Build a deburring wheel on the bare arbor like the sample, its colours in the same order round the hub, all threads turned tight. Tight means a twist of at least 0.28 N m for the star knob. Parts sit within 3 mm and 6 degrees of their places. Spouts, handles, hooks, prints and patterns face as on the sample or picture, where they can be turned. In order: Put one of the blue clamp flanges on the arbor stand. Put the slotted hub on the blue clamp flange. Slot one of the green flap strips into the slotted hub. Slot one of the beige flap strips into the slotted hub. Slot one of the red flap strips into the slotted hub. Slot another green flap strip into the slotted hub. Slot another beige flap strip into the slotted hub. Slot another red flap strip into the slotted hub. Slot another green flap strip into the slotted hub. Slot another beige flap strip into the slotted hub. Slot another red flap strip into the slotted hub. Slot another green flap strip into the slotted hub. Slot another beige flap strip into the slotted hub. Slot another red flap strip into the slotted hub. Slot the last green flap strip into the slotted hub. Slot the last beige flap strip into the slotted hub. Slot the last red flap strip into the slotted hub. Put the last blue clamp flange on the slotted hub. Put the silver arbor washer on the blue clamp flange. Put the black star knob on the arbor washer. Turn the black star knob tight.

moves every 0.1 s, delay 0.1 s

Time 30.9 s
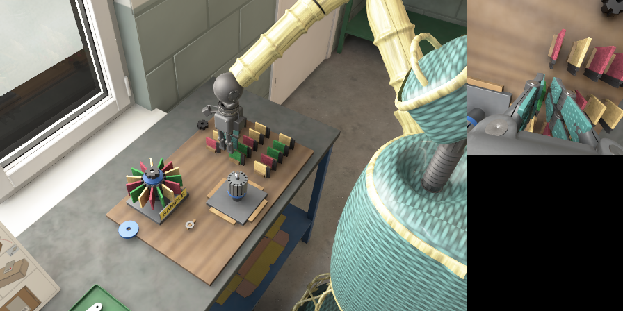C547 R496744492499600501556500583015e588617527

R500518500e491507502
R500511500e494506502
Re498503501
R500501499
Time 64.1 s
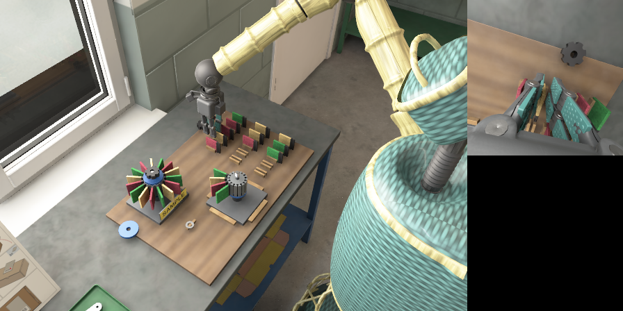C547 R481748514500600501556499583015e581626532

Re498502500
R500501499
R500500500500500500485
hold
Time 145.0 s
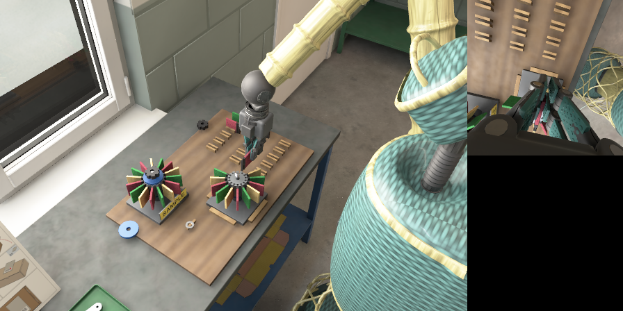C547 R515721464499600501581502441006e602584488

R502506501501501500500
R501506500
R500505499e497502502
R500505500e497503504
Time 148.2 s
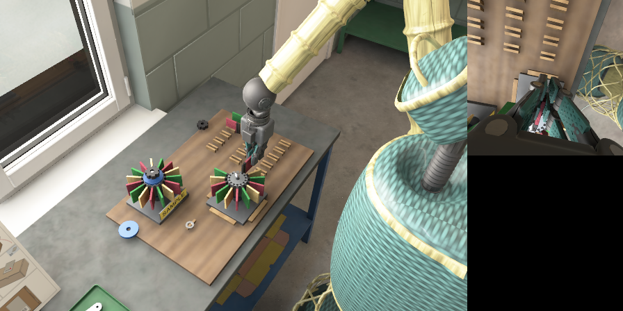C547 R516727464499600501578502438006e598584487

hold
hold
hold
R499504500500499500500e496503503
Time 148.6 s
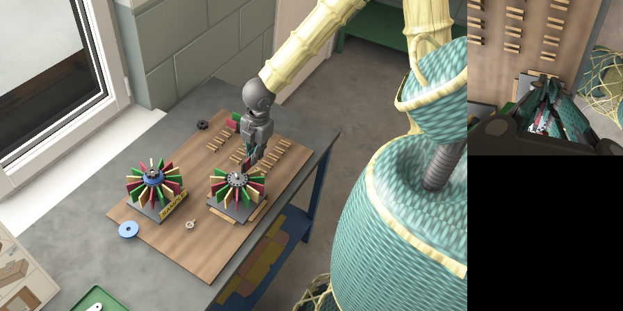C547 R516727464499600501578502438006e598584487

R499510501e492504503
R498516501500498500500e487505502
R498518501500498500500e484506501
R499516501501498500500e485505500
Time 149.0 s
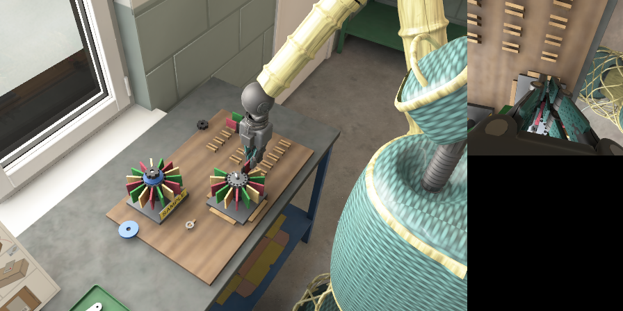C547 R515732464499600501580501440006e595586488

R499513501500498500500e489504500
R500508500500499500500e493502499
R500503500500500500510
R500501500500500500505
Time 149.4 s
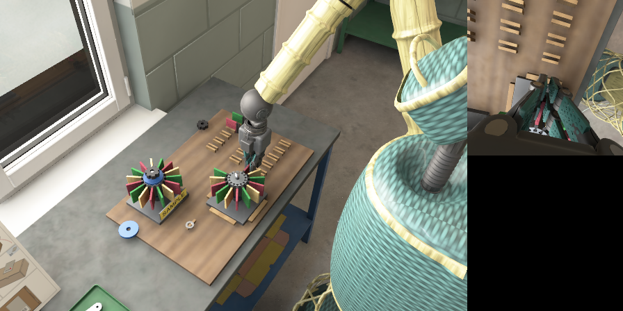C547 R515737465499600501581501441006e590588488

hold
hold
R500499499
hold
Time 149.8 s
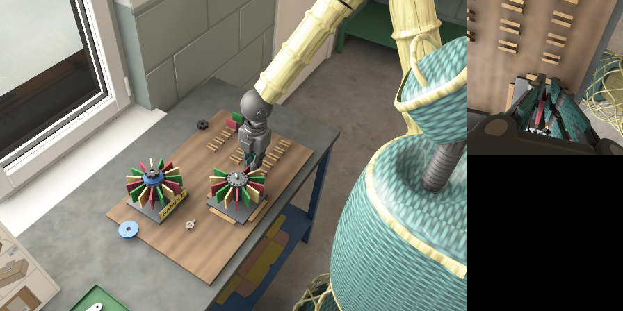C547 R515737465499600501581501441011e589588488

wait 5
R501500500
hold
hold
hold
R500492499
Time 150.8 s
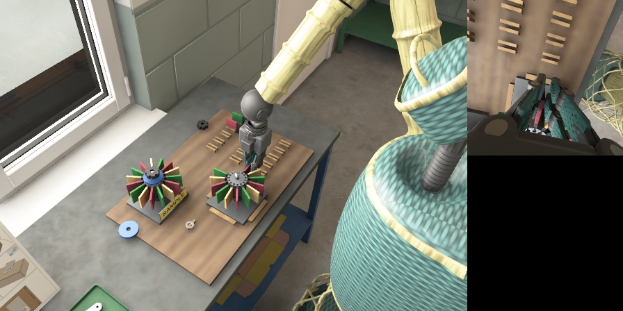C547 R515737465499600501581501441011e590588488

R500483500
R500475501500499500500e521495504
R499474505500497500500e523498510
R495483518500489500500e518506524
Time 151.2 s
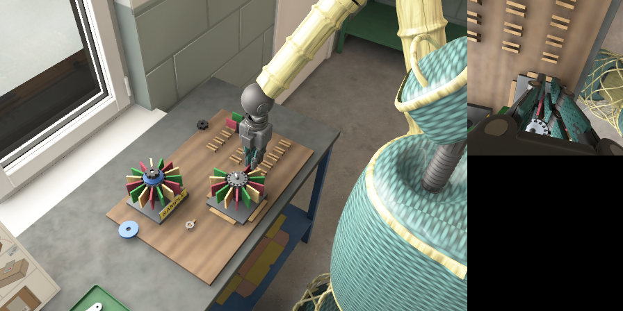C547 R515731465499600501581501442011e595586489

R492494532500480500504e512517539
R489503547500471499500e510528552
R487506556500466499500e511535558
R486510559500463500500e510540558
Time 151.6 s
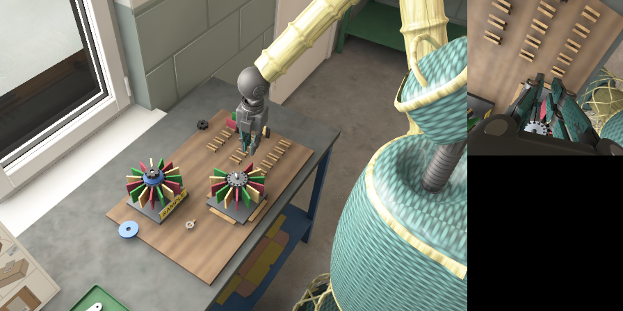C547 R512726477499600501594501466015e602593504

R486514559501463500500e508541553
R486518560501463500500e505543548
R486521559501463500500e504543543
R486522559500462500500
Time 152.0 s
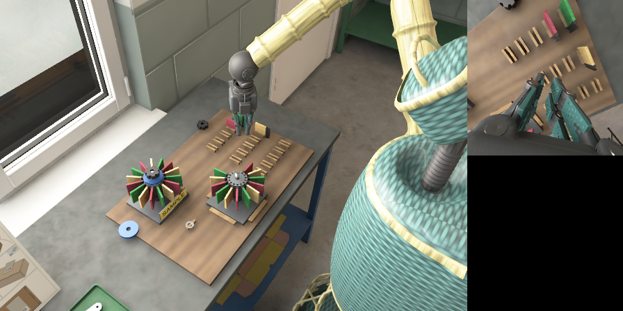C547 R506732503500600500598500520015e605611528

R486520559500463501500
R486516557501465501500e503537527
R488512550501468501500e502532522
R491507535501477500500e500521514
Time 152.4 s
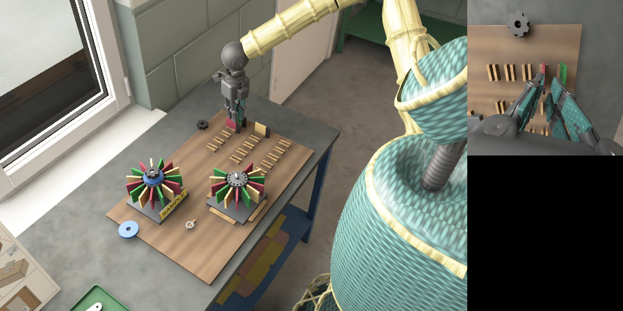C547 R500740528500600499574501568015e607629543

R495503519501488500500
R498500506501495501500
hold
hold
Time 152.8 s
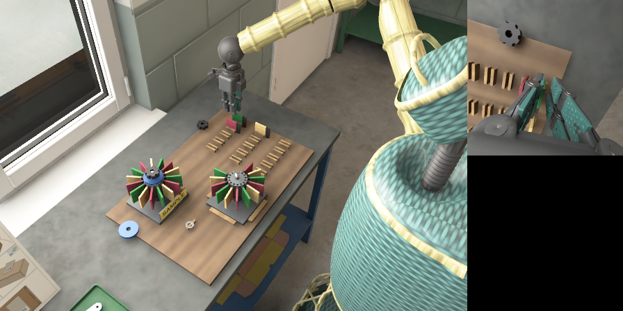C547 R498742539500600500556500583015e607635547

hold
hold
R499499499
R499499499
hold
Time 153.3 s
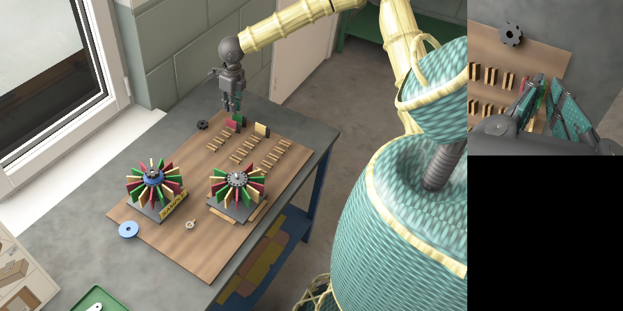C547 R497742539499600500556500583015e607635547

hold
R499503499
R499508499501500500500
R500516499
R500520499
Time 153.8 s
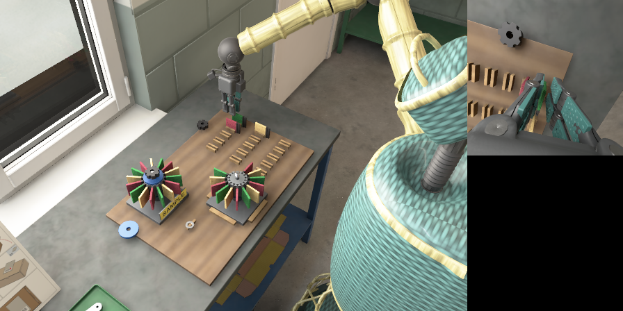C547 R497743538499600500556500583015e606635547

R500518500e495508503
R500511500e498506503
Re500503502
hold
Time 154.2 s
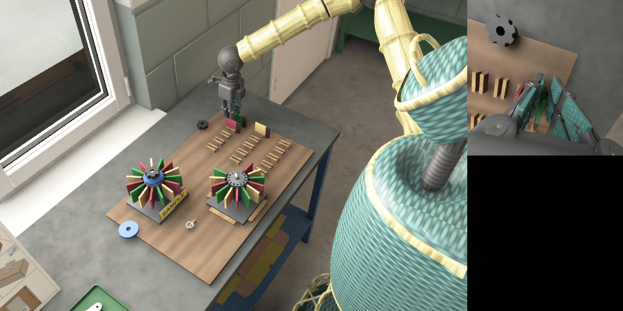C547 R497750538500600501556500583015e604638548

hold
R500500500500500500485
hold
hold
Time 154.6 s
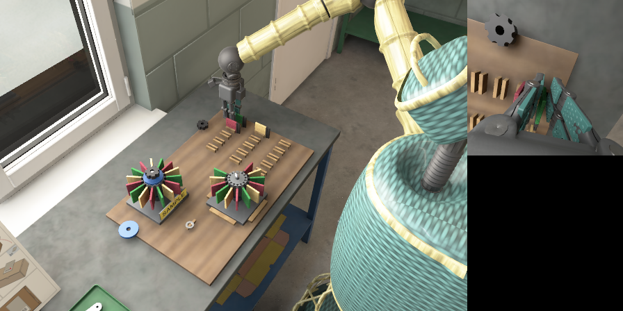C547 R497751538499600501556500583010e604638548

hold
hold
hold
R499492499
R500482498
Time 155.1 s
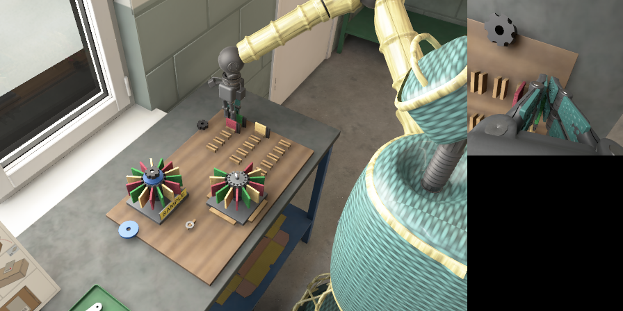C547 R497750538500600501556500583006e604638548

R501465492500503500500e510484493
R502453482500508500500e513477488
R504446465500517500500e511466480
R506447449500524500500e508459473
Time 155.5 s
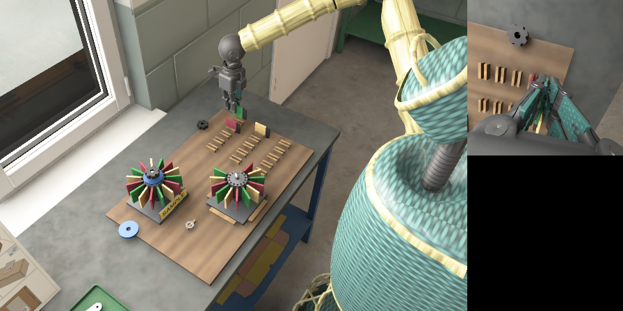C547 R498735533499600501563500578006e608631545

R507458439500528499500e502458468
R508473437500530499500e496461467
R508487436499530500500e492464465
R508495436499530500500e488466463
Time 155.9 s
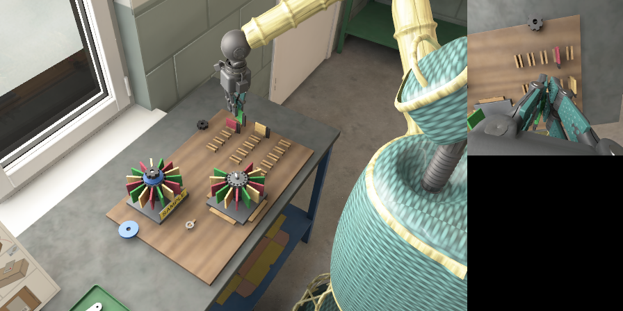C547 R501719508499600502589500545006e609614532

R509499436499530500500e485467460
R508500436499531500500e483467456
R508500439498529500500
R508500444498526500500
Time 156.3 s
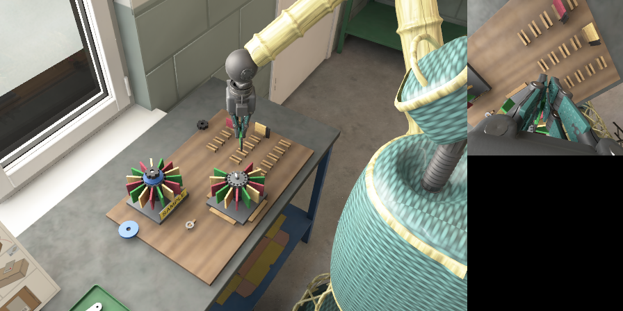C547 R505719481499600502600501503006e603599514

R505500461499519500500
R503501478499511500500
R501503491499505500500e496499496
R500504498
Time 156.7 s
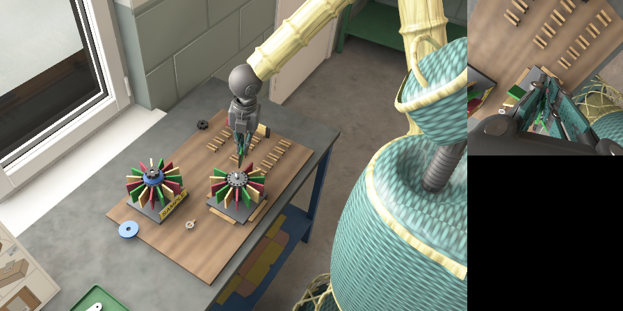C547 R507719466499600501598501479006e599590498

hold
hold
hold
hold
hold
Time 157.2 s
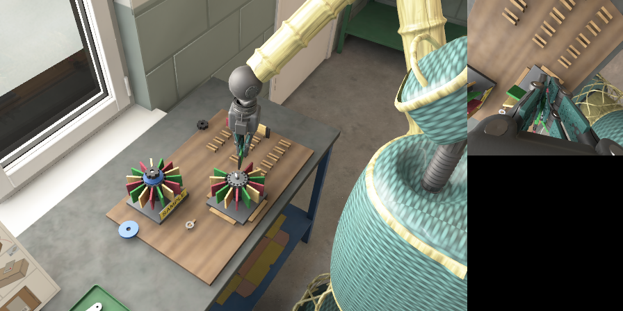C547 R507720466499600501598501478006e598590499

hold
R500501500
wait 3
R500501501
R500503502500499500500
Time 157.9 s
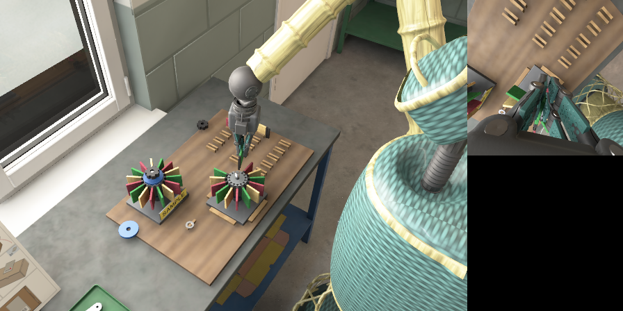C547 R507720466499600501598501478006e598590499

R500504503
R500504503500499500500
R500505503
R500505502500499501500
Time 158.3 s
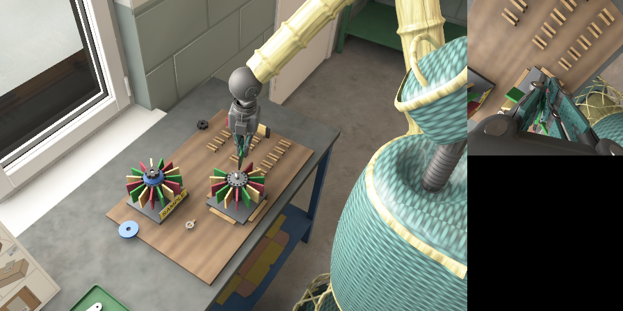C547 R507722468499600501598501480006e598591499

R500505501
R500505500500500500500
R500506499
R499505499
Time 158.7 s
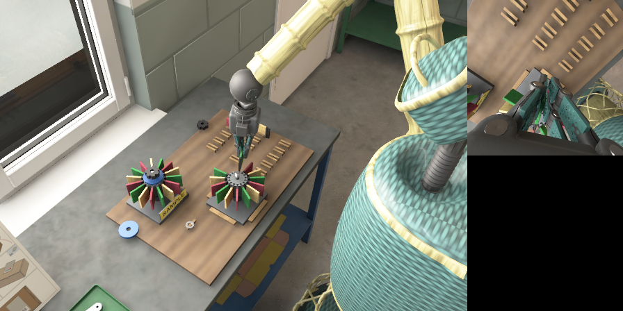C547 R507724468499600501598502480006e597591500

hold
R500500500
hold
hold
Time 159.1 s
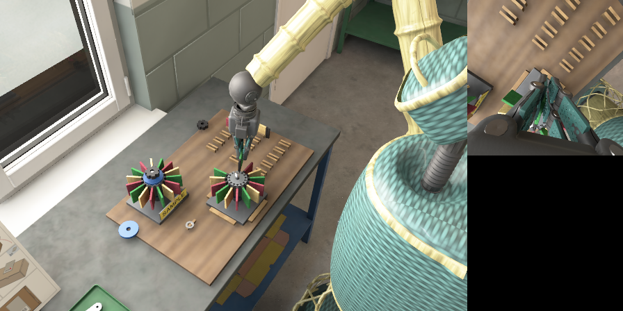C547 R507725468499600501598501480006e595591500

R500505500
R500511500500499500500e492504503
R499517500e488506503
R499521500500499500500e485506501
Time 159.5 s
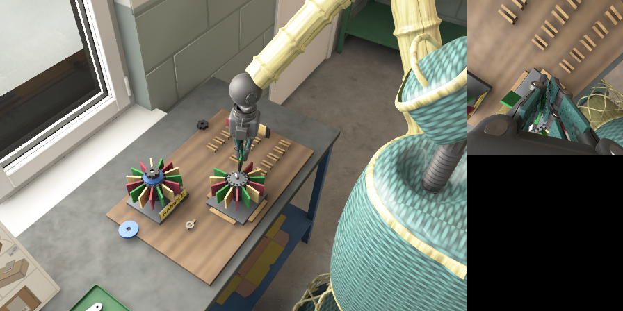C547 R507728468499600501598501481006e594592500

R499519500e486505499
R500514500e490504499
R500508500
R500504500500499500510
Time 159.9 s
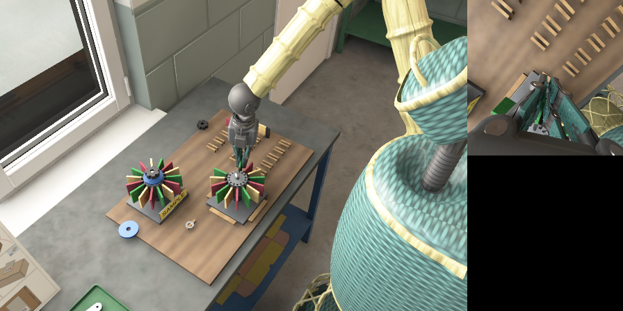C547 R507735468499600501598501482006e588595500

R500501499500499500505
hold
hold
hold
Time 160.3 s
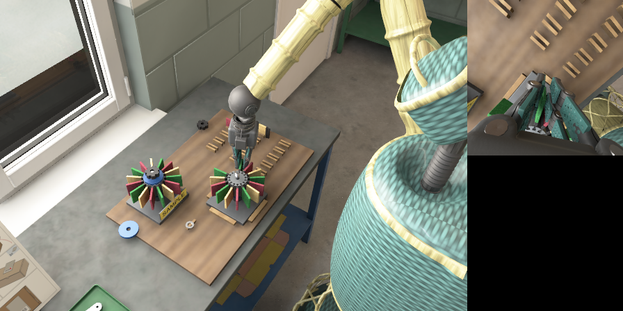C547 R507736468499600500598501483011e588595500

hold
hold
R500493500
R500485500
R500478501
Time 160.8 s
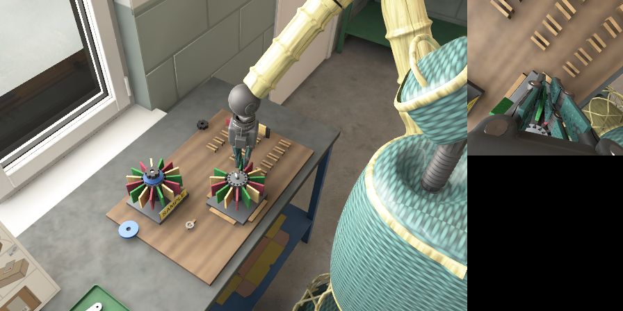C547 R507734468499600501598501483011e588595500

R501476505500498500500e520497508
R503484517500490500500e521506521
R506494531500482500504e522515534
R508504544500475499500e523525545
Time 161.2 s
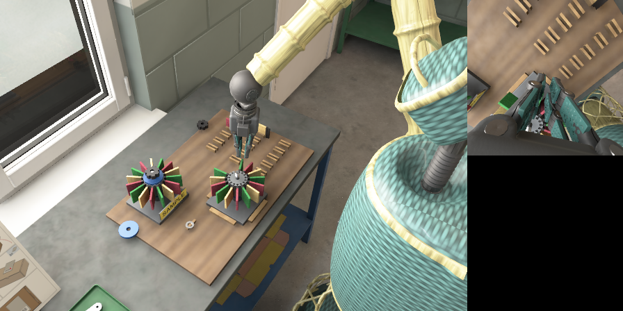C547 R508727473499600501600502492011e596594504

R510509552500470499500e527531549
R512516555500467500500e527536549
R512520556501467500500e526537546
R511523556501467500500e524539542
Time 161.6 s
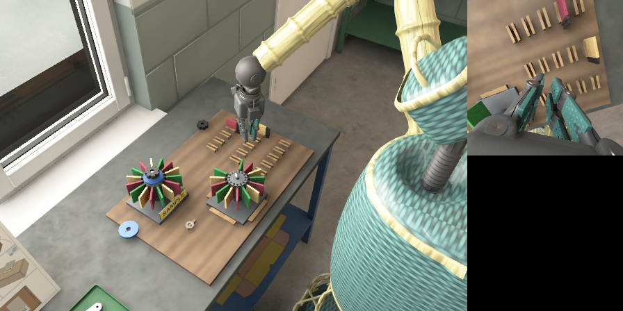C547 R512731495499600500593501536015e608607524

R510524555501467500500e524539537
R511521552501469500500e523535531
R510516546501473499500e521529524
R506509530500482500500
